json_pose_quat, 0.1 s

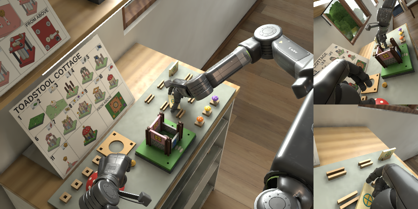R 525 -175 889, 25 20 -95, 62 -79 0, 51, tips 15 2 125, 15 92 125, 6 43 74, -10 40 66, -22 39 60. L 430 254 1042, 13 -28 -95, -40 86 -31, 21, tips 15 -28 125, 24 -64 125, 7 -65 125, -10 -40 66, -22 -39 60. Base. Camera 41 686 2014, 35 -55 -76, -84 -54 0
{"right": {"position": [0.525, -0.175, 0.889], "rotation": [0.053, -0.933, -0.321, -0.154], "gripper": 0.051, "thumb": [0.015, 0.002, 0.125], "index": [0.015, 0.092, 0.125], "middle": [0.006, 0.043, 0.074], "ring": [-0.010, 0.040, 0.066], "little": [-0.022, 0.039, 0.060]}, "left": {"position": [0.430, 0.254, 1.042], "rotation": [0.032, -0.211, 0.965, -0.154], "gripper": 0.021, "thumb": [0.015, -0.028, 0.125], "index": [0.024, -0.064, 0.125], "middle": [0.007, -0.065, 0.125], "ring": [-0.010, -0.040, 0.066], "little": [-0.022, -0.039, 0.060]}, "base": [0.000, 0.000, 0.000]}

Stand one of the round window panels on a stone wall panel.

{"right": {"position": [0.525, -0.175, 0.890], "gripper": 0.049, "thumb": [0.015, 0.004, 0.125], "index": [0.015, 0.088, 0.125], "ring": [-0.010, 0.041, 0.066], "little": [-0.021, 0.040, 0.059]}, "left": {"position": [0.430, 0.254, 1.043], "gripper": 0.022, "little": [-0.021, -0.039, 0.060]}}
